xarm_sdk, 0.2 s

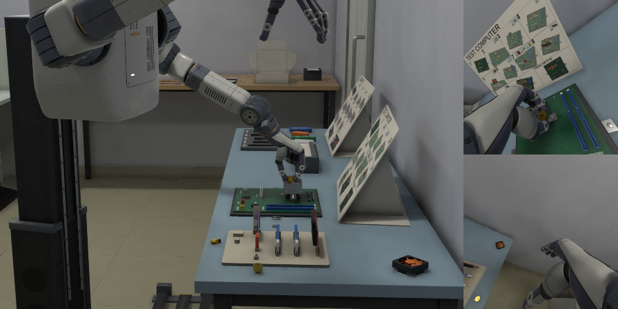R 451 17 1336, 0 0 -100, 100 0 0, 96, tips 15 -12 123, 21 106 124, 4 106 125, -13 107 122, -28 104 102. L 333 583 892, 0 0 -100, -93 -38 0, 13, tips 15 -31 124, 24 -60 125, 6 -57 125, -10 -43 56, -22 -42 51. Base. Camera 749 -1410 1431, -28 93 -23, 96 29 0
right.set_servo_cartesian([450.9, 17.1, 1335.7, -180.0, 0.0, 90.0])
right.set_gripper_position(850)
right.move_thumb(14.9, -12.0, 123.1)
right.move_index(21.1, 105.6, 124.2)
right.move_middle(3.9, 106.3, 125.3)
right.move_ring(-12.6, 106.7, 121.6)
right.move_little(-28.1, 104.4, 102.2)
left.set_servo_cartesian([332.7, 583.3, 891.6, 179.9, -0.2, -67.7])
left.set_gripper_position(113)
left.move_thumb(15.3, -30.6, 123.9)
left.move_index(23.8, -59.8, 124.8)
left.move_middle(5.9, -57.0, 124.8)
left.move_ring(-10.4, -43.0, 56.1)
left.move_little(-22.0, -41.9, 51.1)
base.move(0.0, 0.0, 0.0)

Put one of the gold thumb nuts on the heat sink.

right.set_servo_cartesian([450.9, 17.2, 1335.8, -180.0, 0.0, 90.0])
left.set_servo_cartesian([323.3, 639.6, 892.6, 180.0, 0.3, -66.2])
left.set_gripper_position(0)
left.move_thumb(16.2, -44.1, 120.2)
left.move_index(22.5, -53.1, 122.4)
left.move_middle(5.7, -51.3, 122.1)
left.move_ring(-10.8, -42.6, 55.6)
left.move_little(-21.4, -41.3, 51.8)
base.move(0.0, -0.1, 0.0)
